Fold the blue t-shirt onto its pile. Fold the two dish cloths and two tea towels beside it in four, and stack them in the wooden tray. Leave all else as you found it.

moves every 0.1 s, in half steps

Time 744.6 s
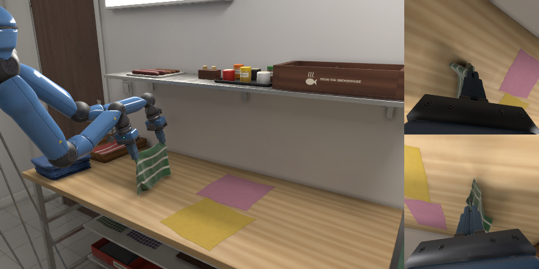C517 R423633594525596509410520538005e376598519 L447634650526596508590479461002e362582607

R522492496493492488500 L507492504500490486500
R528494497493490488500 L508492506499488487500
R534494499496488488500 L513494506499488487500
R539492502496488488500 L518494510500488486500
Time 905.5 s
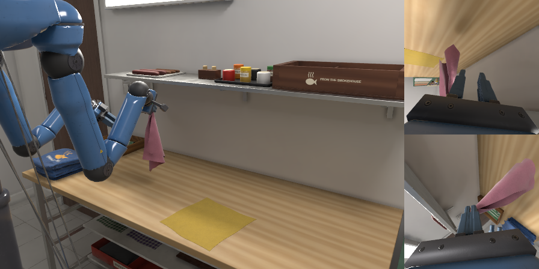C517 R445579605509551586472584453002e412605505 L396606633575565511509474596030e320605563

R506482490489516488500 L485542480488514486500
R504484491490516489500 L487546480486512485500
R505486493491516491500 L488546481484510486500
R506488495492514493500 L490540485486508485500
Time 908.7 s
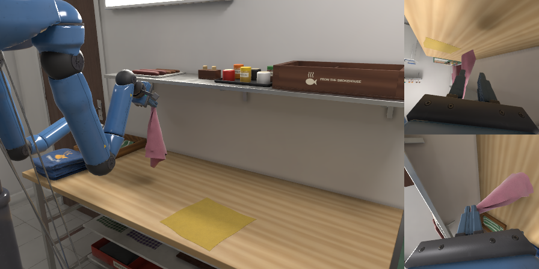C517 R447574602531558575471581450002e411603512 L395624623588546487519493598030e315606557

L546506467487502489500
L554506461485502488500
L557506457484502486500
L557508457483502484500
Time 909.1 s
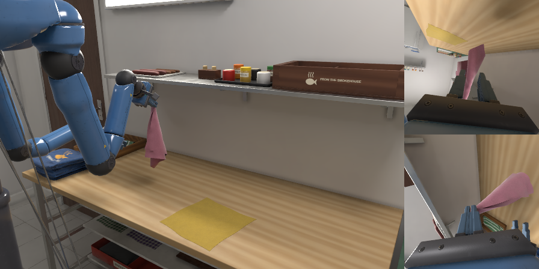C517 R447574602531558575471581450002e411603512 L408625614592534480520503598030e316606555

L556506460483502484500
L556506460486502485500
L556506460486502485500
L554506461484502486497
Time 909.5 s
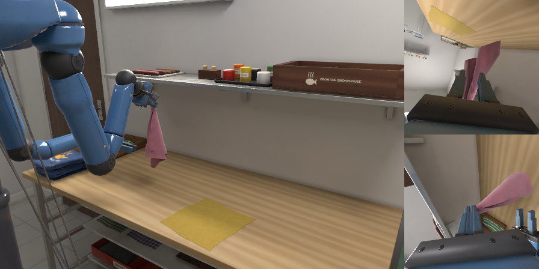C517 R447574602531558575471581450002e411603512 L421627605595520475523513597030e318606555

L548506466485502488500
L540504473490502489500
L529502478492502493500
L520502485495502494500
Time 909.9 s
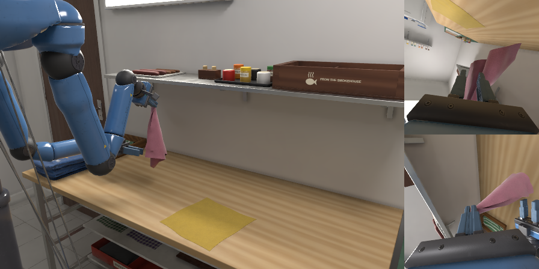C517 R447574602531558575471581450002e411603512 L429628599595511472525519595027e321606557

L510500493
hold
hold
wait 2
L505502497
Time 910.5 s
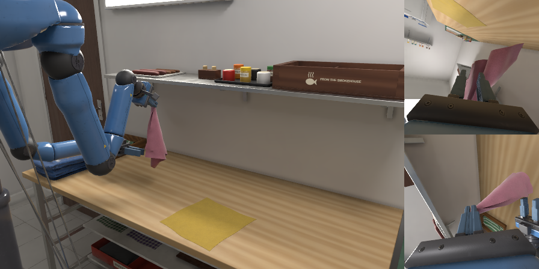C517 R447574602531558575471581450002e411603512 L430628599595510472526519595027e321605557

L512502494
L520502492
L525504492
L527506491
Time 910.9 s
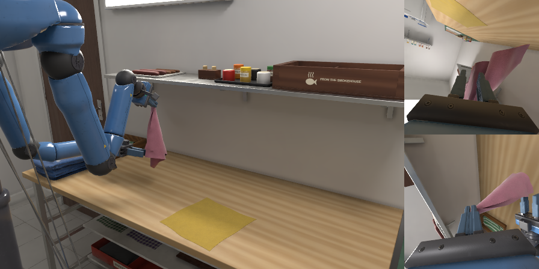C517 R447574602531558575471581450002e411603512 L434629597595510472526519595027e323605558

L526504489498500501493
L520502492
L515500494
L508500498
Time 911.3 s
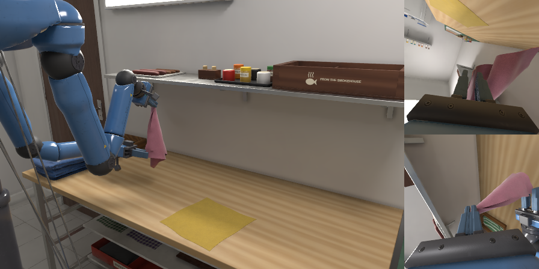C517 R447574602531558575471581450002e411603512 L439629595595510472526520595020e326604559

hold
hold
L499500498500500500490
hold
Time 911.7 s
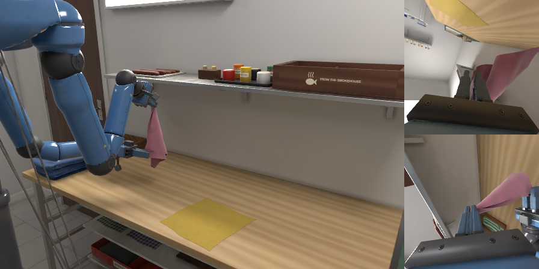C517 R447574602531558575471581450002e411603512 L439630595595510472526520595013e326604559

L502500499500500500490
hold
hold
hold
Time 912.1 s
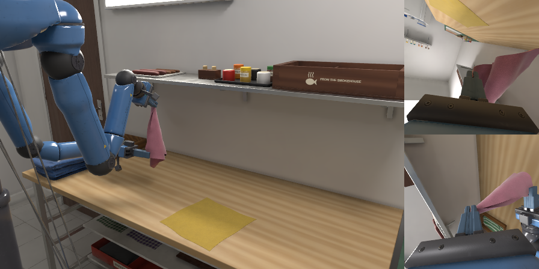C517 R447574602531558575471581450002e411603512 L440630595595510472526520595002e326604559

hold
hold
hold
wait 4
R501498497 L493498499504498503500
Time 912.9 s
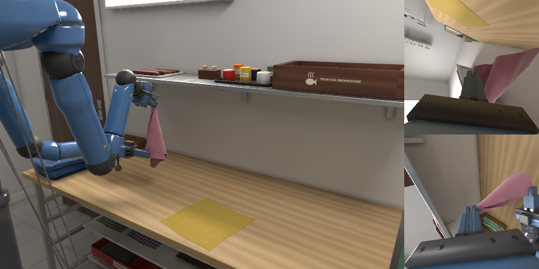C517 R447574602531558575471581450002e411603512 L440630595595510472526520595002e326604559

R503498496497498499500 L485496497505498506500
R504496494496496500500 L478494496507496510500
R504496491496494502500 L473492496512494514500
R505496488496492502500 L465490493515494520500
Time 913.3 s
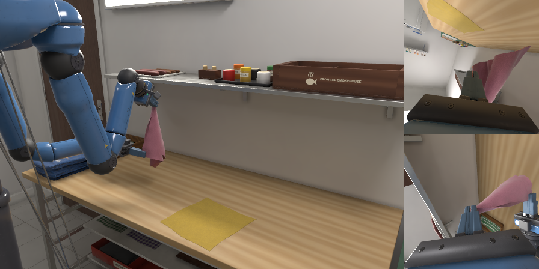C517 R448573600528560575472580446002e413603513 L434628594595521476521514597002e321606555

R506496486496492500500 L459486490515492521500
R506500486494492501500 L457486491515492521500
R506502486494492501500 L457486491516492523500
R504504487494492501500 L458484492516492523500
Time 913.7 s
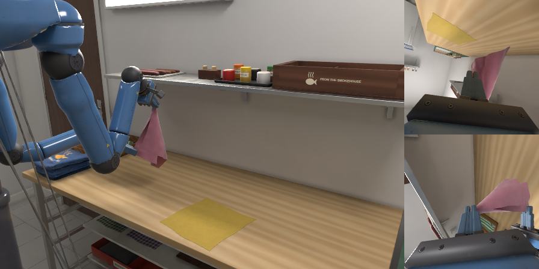C517 R449573597523563574475577441002e415602514 L424625592591540486513505599002e313607547

R504506487495492503500 L458484492518492522500
R506508486493492504500 L458484492518492522500
R503510485492492502500 L460484492516492523500
R503512485494492501500 L461486493516492523500
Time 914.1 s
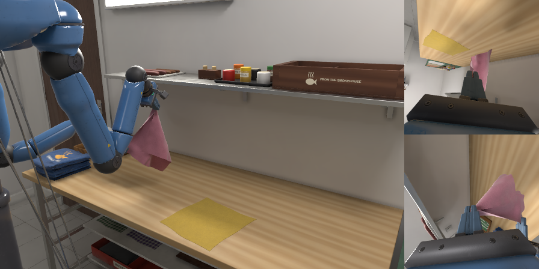C517 R450575594517568572477574436002e417602514 L415621591583556498507493600002e307607542

R502516486494492501500 L461486493516492523500
R502518486494492501500 L462486492516492523500
R502520486494492501500 L462486492516492523500
R502522486495492503500 L462486492516492523500
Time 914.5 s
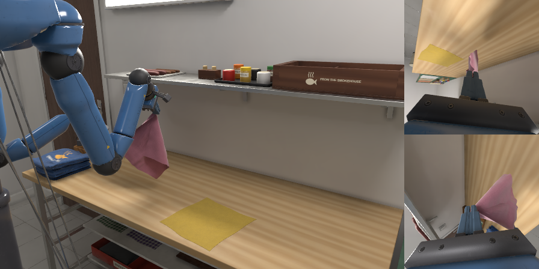C517 R450579591512571570480571432002e417602511 L407619589573568510503483599002e304607540

R501524484495492503500 L463486494518492522500
R499526485494492501500 L465488493518492522500
R497530486494492501500 L467488492516492523500
R496532484494492501500 L467488492516492523500
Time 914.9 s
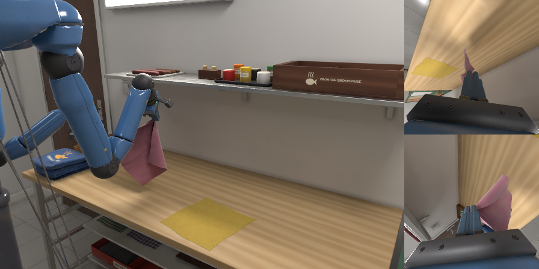C517 R450587588506574567484567427002e416604507 L399615588557578525501469595002e302606540

R496532484496492500500 L468488494516492523500
R494534485496492500500 L470488493516492523500
R493536486494492501500 L470488493517492525500
R492538484494492501500 L471490492517492525500
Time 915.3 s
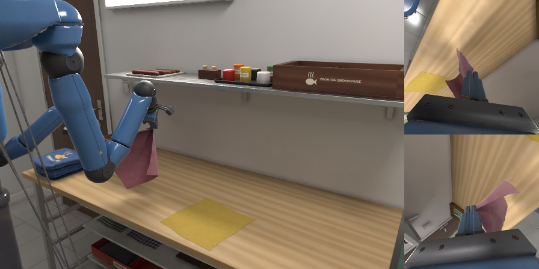C517 R448594584500577564488563423002e413605502 L392613586541583539502457590002e303607542

R492540484494494501500 L472490494516492523500
R490542485494494501500 L474490493516492523500
R488540486494492501500 L476488492516492523500
R491536487496494500500 L478490493515492520500
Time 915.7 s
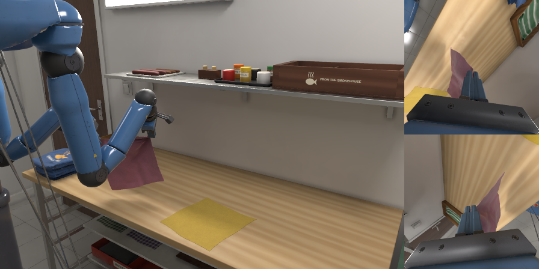C517 R445604581495580560492560420002e409606497 L387610585524582551505446584002e307607544

R493530490496496500500 L484494495513494516500
R494522492497496499500 L489496497509496513500
R495516496497496499500 L492496497506496508500
R499510498
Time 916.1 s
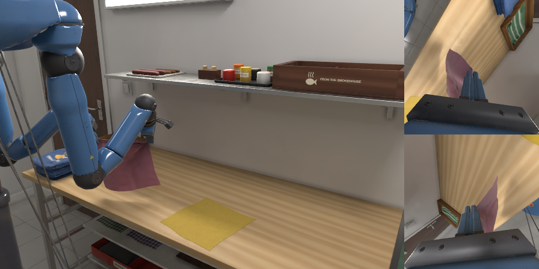C517 R444608580493581558494558419002e407607494 L385609584516581557506442581002e309607545

L498500501501500502500
hold
hold
hold
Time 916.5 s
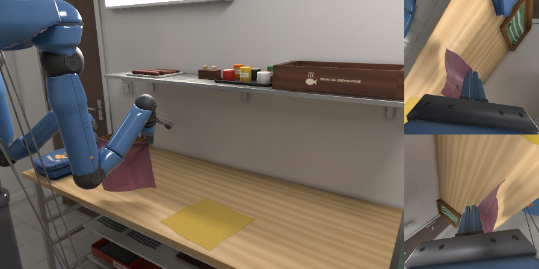C517 R444608580493581558494558419002e407607494 L384609584515581557507441581002e310607545

hold
hold
hold
hold
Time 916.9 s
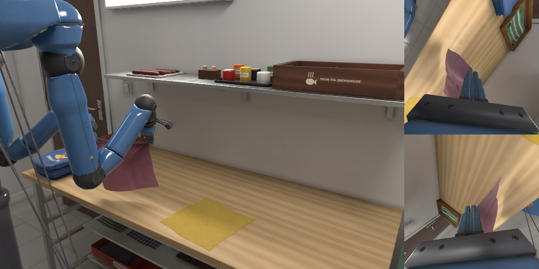C517 R444608579493581558494558419002e407607494 L384609584515581557507441581002e310607545

hold
hold
hold
hold
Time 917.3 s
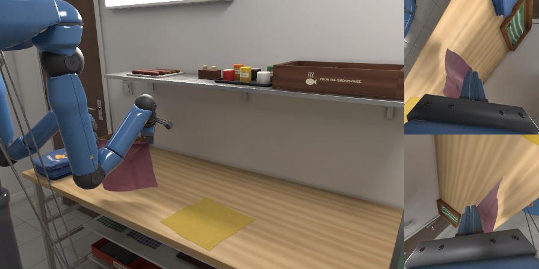C517 R444608580493581558494558419002e407607494 L384609584515581557507441581002e310607545

hold
hold
hold
hold
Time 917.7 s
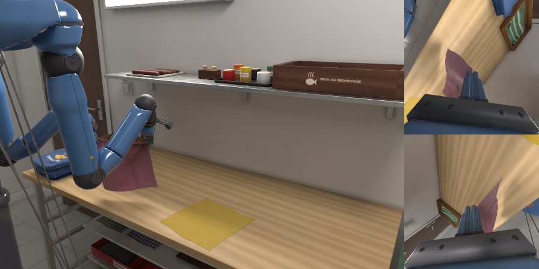C517 R444608580493581558494558419002e407607494 L384609584515581557507441581002e310607545

hold
hold
hold
hold
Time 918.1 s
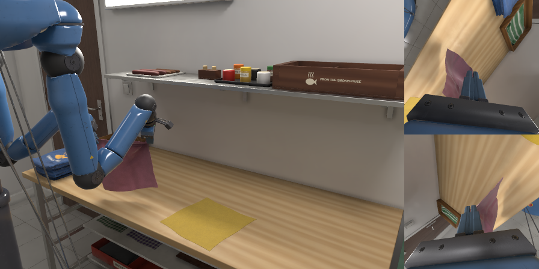C517 R444608580493581558494558419002e407607494 L384609584515581557507441581002e310607545

hold
hold
hold
R502498499499520512500
R502498499498540526500
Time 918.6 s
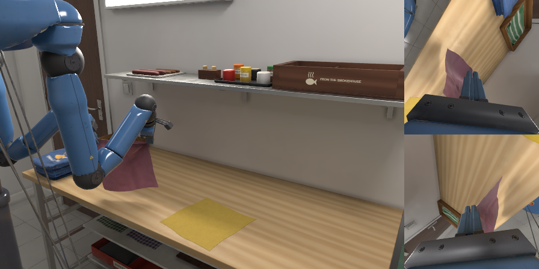C517 R443608579493581558487557419002e407607494 L384609584515581557507441581002e310607545

R504500500494560541500
R503500501493578556500
R503498501493586560500
R503498501493586560500
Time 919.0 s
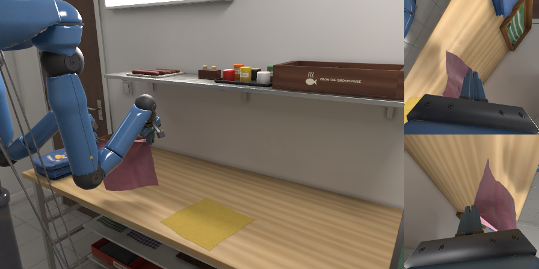C517 R444608579493581558437541435002e407607494 L384609584515581557507441581002e310607545

R503498501493586560500
R503500501493586560500
R503500501493586560500
R503498501494588562500
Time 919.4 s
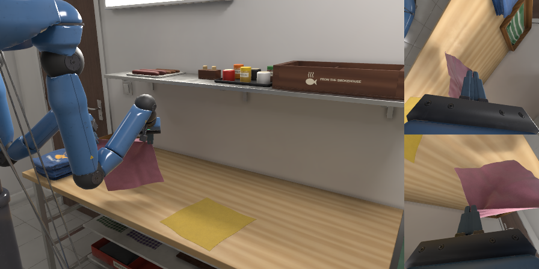C517 R443609579493581558400494496002e407607494 L385609584515581557507441581002e310607545

R504498500494588559500
R506498499494582555500
R507498501495554534500
hold
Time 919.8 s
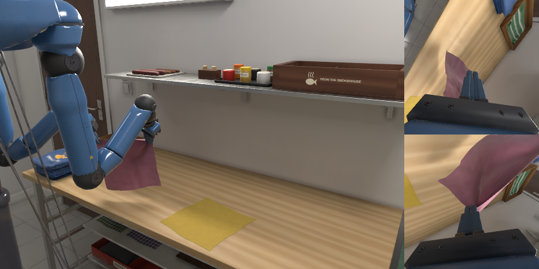C517 R443608579492581558420460544002e407607494 L385609584516580557507441581002e310607545

R512498501500508500500
hold
hold
hold
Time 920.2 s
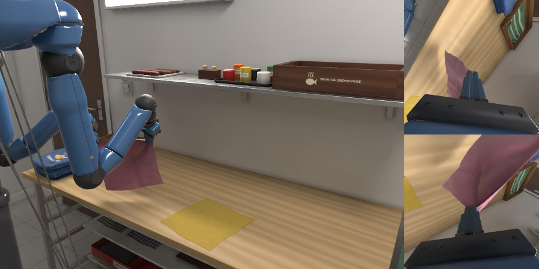C517 R443609579491581558422458547002e407607494 L385609584516580557507441581002e310607545

hold
hold
hold
hold
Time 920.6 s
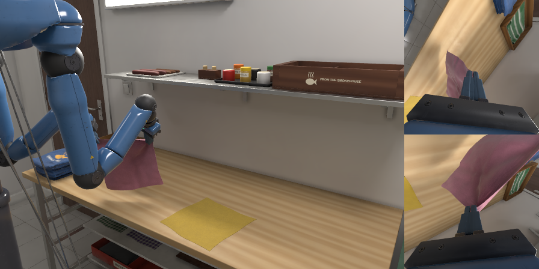C517 R443609579491581558422458547002e407607494 L385609584516580557507441581002e310607545

hold
hold
hold
hold
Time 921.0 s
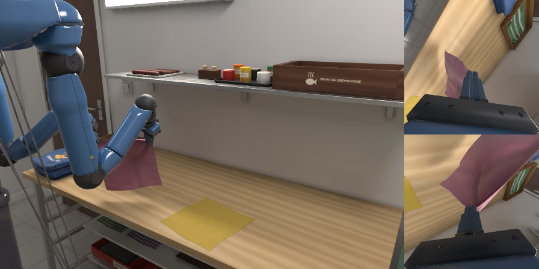C517 R443609579491581558422458547002e407607494 L385609584516580557507441581002e310607545

hold
hold
hold
hold
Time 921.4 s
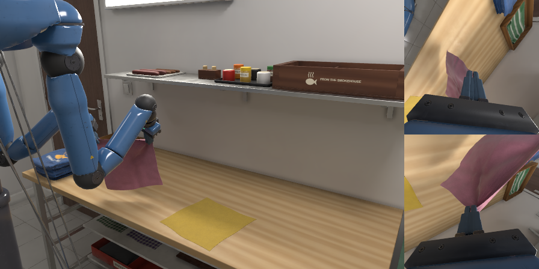C517 R443609579491581558422458547002e407607494 L385609584516580557507441581002e310607545

R509498500503488485500 L498500501
R509498500504468469500 L504500500
R509498500506446454500 L506502499
R507498501506428443500 L508502498
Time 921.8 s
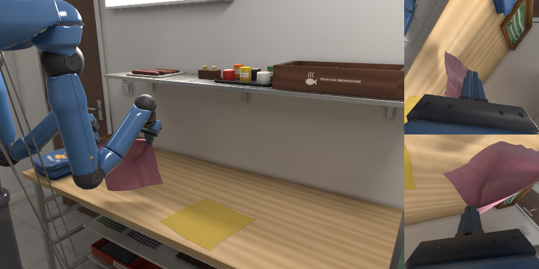C517 R443608579493581558406475523002e407607494 L386609584515581557507441581002e312607545

R505498502506418438500 L508500498
R503498501506416438500 L507500501
R500500500507416440500 L507500501
R497500499507416440500 L506500499
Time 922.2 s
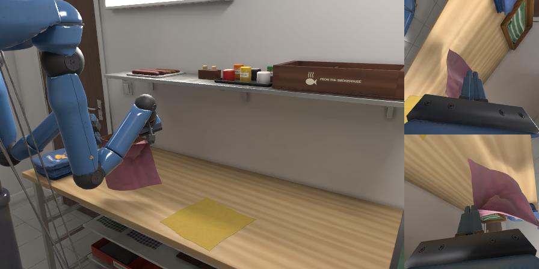C517 R444608579494581558415526455002e407607494 L388609584515581557507442581002e313607545

R499500498506416438500
R500500500506416438500 L502498499
R500498500507416440500 L503498501
R499498503507422444500 L503498501
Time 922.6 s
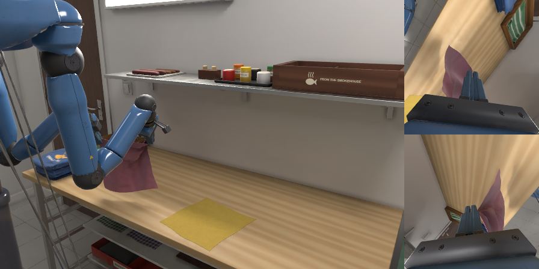C517 R444608579494581558477556420002e407607494 L389609584515581557507442581002e314607545

R498502505505452470500 L499492507503502501500
R497504511501486502500 L497482515
R495504516500500518500 L498472521504502503500
R492506520500502522500 L499468525506504504500
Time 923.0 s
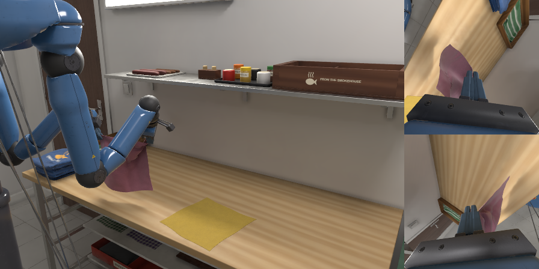C517 R443609582485580559486557419002e409606496 L388605587515580559509440579002e316607545

R490508521501504524500 L500468527505504502500
R489508519501504524500 L499468528505504502500
R488506520500502522500 L499468528506504504500
R488506520500502522500 L500468527506504504500
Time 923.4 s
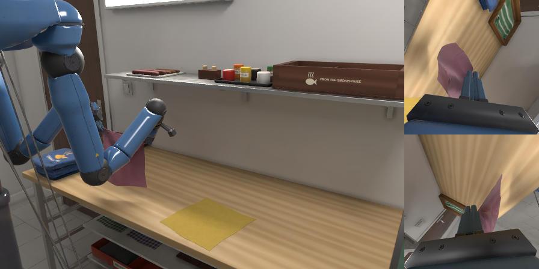C517 R441611586474576559476554420002e411606499 L388599593516578561512437577002e321606547

R488508520501504524500 L502470526505504502500
R488508520501504524500 L502472526505504502500
R486508521501504524500 L504472525506504504500
R486508521501504524500 L505472527506504504500
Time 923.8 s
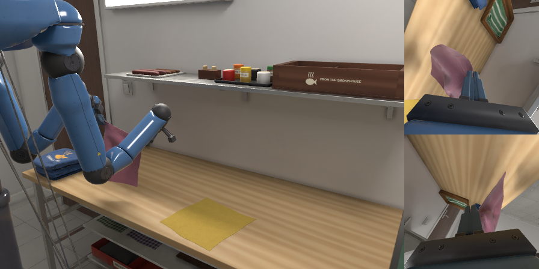C517 R438613592461569561462548421002e413605500 L389591599516575564517434574002e326606548

R483508520501504524500 L505474527505506502500
R483508520498504523500 L505476527505506502500
R483508520498502523500 L506476524505504502500
R481508521501502524500 L506478524505504502500
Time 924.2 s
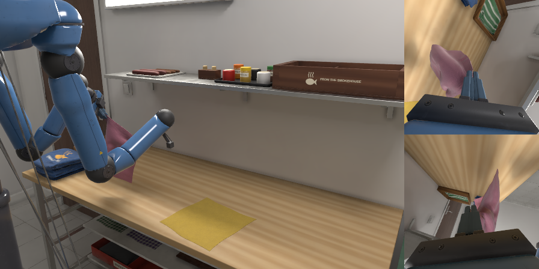C517 R434615596450561562453540422002e414605502 L390586605517573566520432570002e331604551

R482510523501504524500 L508480525506504504500
R481510521501504524500 L508480525506504504500
R481508521501504524500 L508482525505504502500
R480510522500504522500 L510482524505504502500
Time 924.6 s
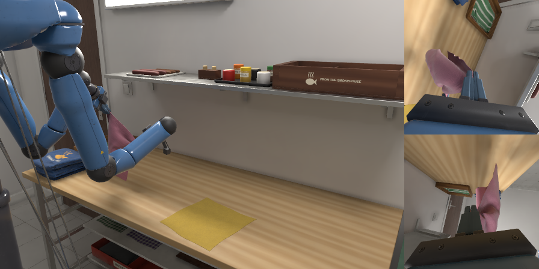C517 R430617601441550564444531424002e415605503 L392582611518571568524430567002e335603553

R480510522500504522500 L510484524505504502500
R480510522501504524500 L508486525505504502500
R479510520501504524500 L510486524506506504500
R477510521501504524500 L510488524506506504500
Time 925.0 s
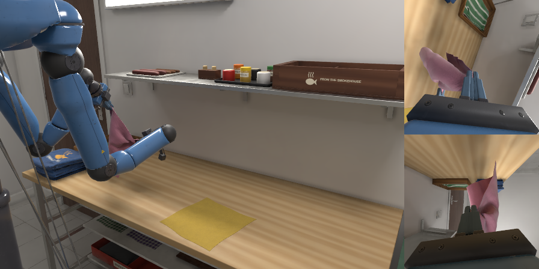C517 R425620606435538566437521425002e415604504 L395579616519569570528428563002e338602556

R478508523500504522500 L512490523505504502500
R478508523500502522500 L512490523505504502500
R478508523501502524500 L512490523505504502500
R478508523501504524500 L511492521505504502500
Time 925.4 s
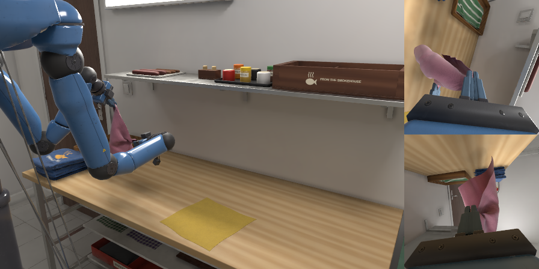C517 R420622611430526567433509427002e415604506 L397577622520566572531426559002e340601558

R481508519499504521500 L510494520505504502500
R483506515499502516500 L508496516504504503500
R486504512499502512500 L505496511503502501500
R490502507500502509500 L504496507503502501500
